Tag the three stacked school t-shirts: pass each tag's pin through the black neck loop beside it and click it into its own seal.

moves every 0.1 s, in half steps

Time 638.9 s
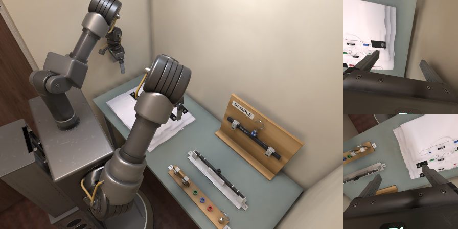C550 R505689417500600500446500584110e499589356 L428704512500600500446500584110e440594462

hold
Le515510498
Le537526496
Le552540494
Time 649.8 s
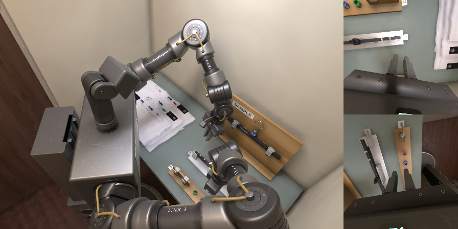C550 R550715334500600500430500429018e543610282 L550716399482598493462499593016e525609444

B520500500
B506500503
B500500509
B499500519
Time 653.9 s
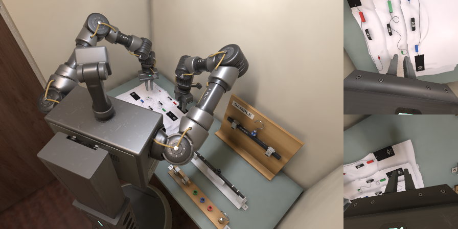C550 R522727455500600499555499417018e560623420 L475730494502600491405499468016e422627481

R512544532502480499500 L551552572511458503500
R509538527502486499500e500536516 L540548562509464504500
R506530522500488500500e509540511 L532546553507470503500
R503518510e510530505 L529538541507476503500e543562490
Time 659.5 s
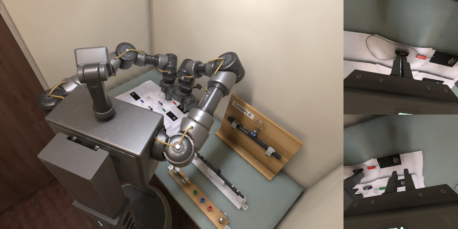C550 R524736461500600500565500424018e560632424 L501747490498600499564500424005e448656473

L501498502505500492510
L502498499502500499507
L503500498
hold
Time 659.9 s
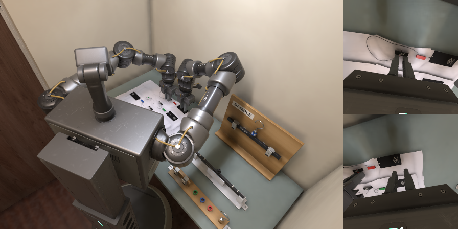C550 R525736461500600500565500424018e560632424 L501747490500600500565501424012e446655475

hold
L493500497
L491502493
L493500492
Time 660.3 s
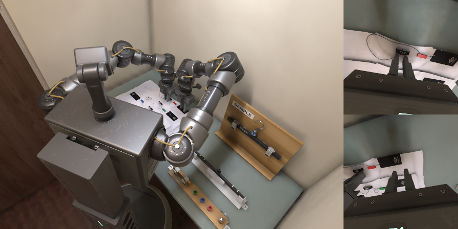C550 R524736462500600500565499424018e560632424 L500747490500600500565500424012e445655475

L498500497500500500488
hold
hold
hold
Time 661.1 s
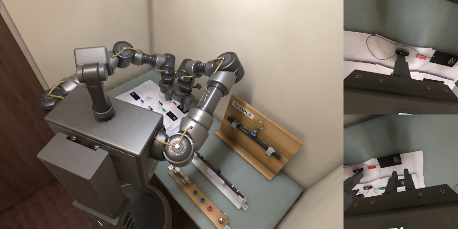C550 R524736462500600500565499424018e560632424 L501747490500600500565500424000e445655475

L505500504
hold
L501500502500500500510
L500500500500500500509
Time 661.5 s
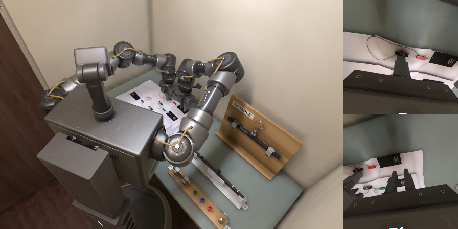C550 R524736461500600500565499424018e560632424 L501747491500600500565500424000e446656474

hold
hold
L500496500
L497486499
L493474500500500500506
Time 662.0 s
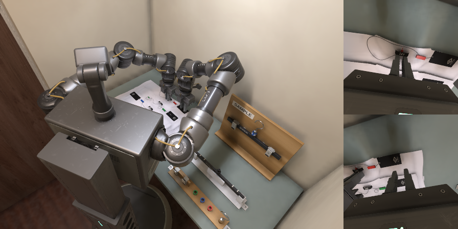C550 R524736462500600500565499424018e560632424 L501746490500600500565500424008e446655474

L479470512500506500500
R495502508 L466472530500516500500
R477510547 L445476559500528500500
R453522589 L429478580500538500500
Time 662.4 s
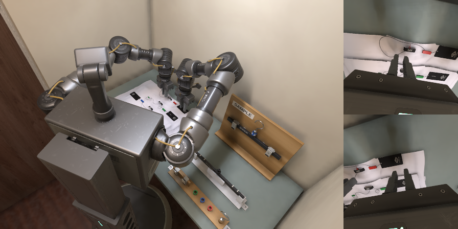C550 R524736463500600500565500424018e557633426 L496741494500600500559501419014e440650478

R438528614 L418482596499542498500
R439528616 L418484596499544498500
R449522598 L430486582500538500500
R463516574503500501500 L449488559501530502500
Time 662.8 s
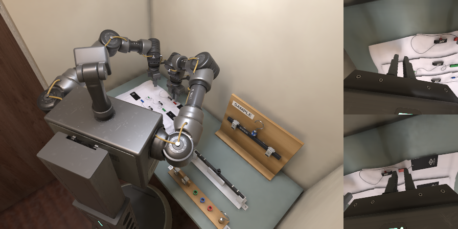C550 R512742485500600499565499424018e537643438 L480738513500600500533500406014e429646483

R474512553 L471492534501518502500
R482510539e457532514
R488506523 L499500503
hold
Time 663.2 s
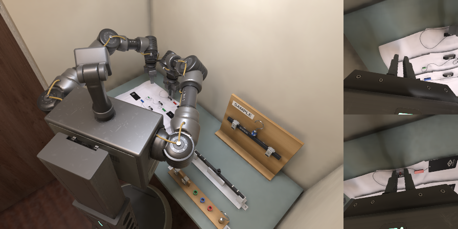C550 R507744495500600499565500424018e527649441 L475737519500600500523500403014e428645484

hold
hold
hold
hold
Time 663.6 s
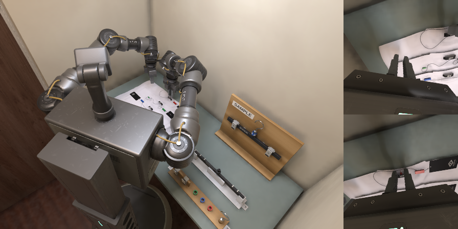C550 R507744495500600500565500424018e527649441 L475736519500600500523500403014e428645484

hold
R502504503502496499494
R505510504502494499500
R504514502e497520502
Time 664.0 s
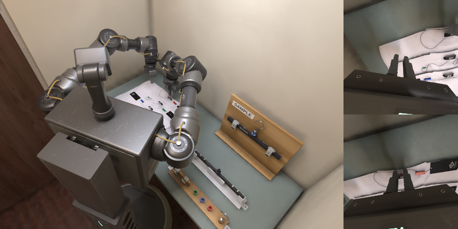C550 R507745496500600501566500425014e527650441 L475737519500600500523500403014e428645484

R500512500e501520502
R499508498e503514501
R499504498
hold
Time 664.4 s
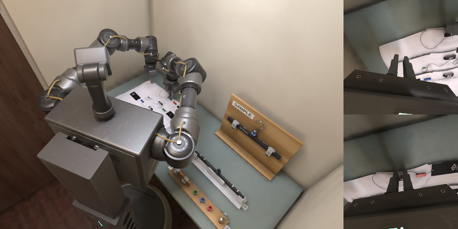C550 R507747496500600501567500426012e527653441 L475737519500600500523500403014e428645484

R499500498500498500488
hold
hold
hold
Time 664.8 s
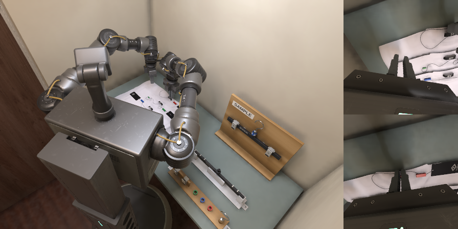C550 R507747496500600500568500426005e527653441 L475737519500600500523500403014e428645484

R500500500502500499500
R501498502504500495500
R506496506508500490500
R511496510510500489500
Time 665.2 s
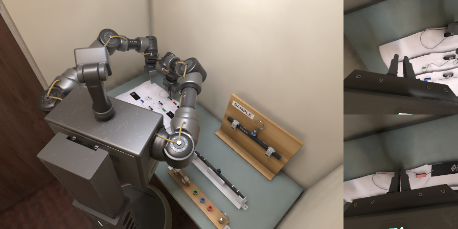C550 R508747496503600503568500426005e527652441 L475737519500600500523500403014e428645484

R513494511508502490500
R511492507504508495500
R507490500500516500500 L502498499500502500500
R504486495498528501500 L501498502500512500500
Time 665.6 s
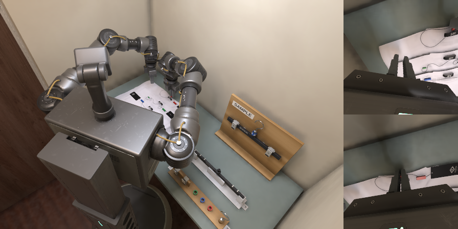C550 R510745498508600506564500423005e527651441 L475736519500600500522500403014e428645484

R504482491498540504500 L501496506500524500500
R505482490496550505500 L503496510500538500500e510504497
R507484489497556507500 L508496509501548497500e508504498
R506488487497558507500 L526500505499554487500
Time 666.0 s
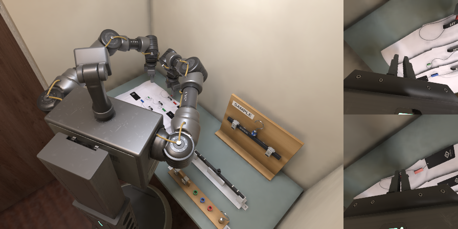C550 R511742496506600502535500407005e529651441 L476736521500600500499500400014e429645483

R507490489498560508500 L547500500497558476500
R506494487498564508500 L565502484491560466500
R504498488500568507500e526502493 L574504467484562458500
R503502486500574504500e522496494 L575506450477560453500
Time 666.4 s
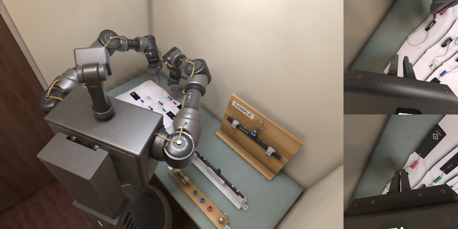C550 R512741493501600500492500400005e534652440 L488736518520598490458500409014e427647484

R501500486501580502500e517490494 L569508435470556450500
R500500484500580500500 L557510424465548453500
R501498486500576500500e516500495 L545512424462540455500
R500500488498564501500e514500496 L539516432460528461500
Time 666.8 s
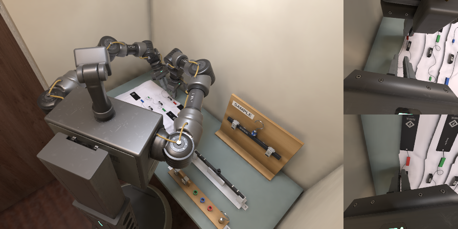C550 R512741490500600500441500419005e538652439 L500738504541582459429500429014e426658486

R501500490498550501500e510496497 L537518445462518464500
R501500495500528500500 L533518462466508471500
R501500497500510500500 L527516475473502479500
L515510486486500488500
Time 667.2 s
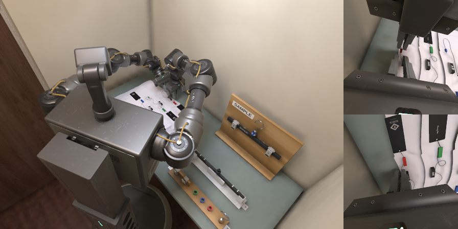C550 R512741489500600500424500435005e539651438 L506742496551560439423500436014e428673484

L506504494494498494500
hold
hold
hold
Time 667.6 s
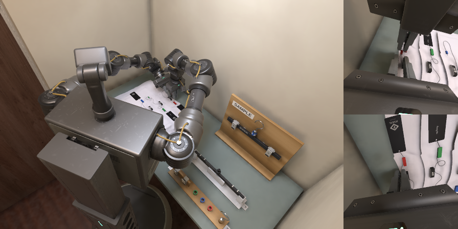C550 R512741489500600500424500435005e539651438 L507742495553557438424500435014e428675484

hold
hold
L506500494
L511500491
L512500488
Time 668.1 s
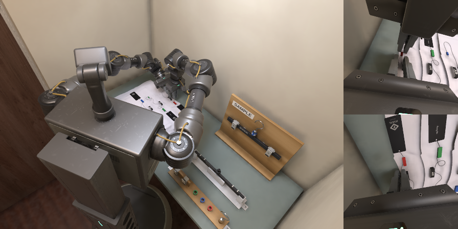C550 R512741489500600500424500435005e539651438 L508742494553557438424500435014e429675483

L509498492
L504498495
hold
hold
hold
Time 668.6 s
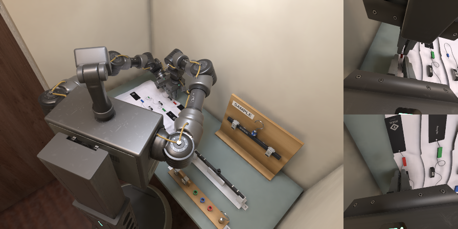C550 R512741489500600500424500435005e539651438 L509742493553557438424500435014e429675483

L500500500500500500486
hold
hold
hold
R498500501500500500523
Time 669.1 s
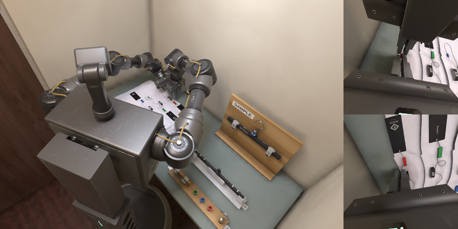C550 R512741489500600500424500435005e539651438 L509742493553557438424500435005e429675483

hold
hold
hold
hold
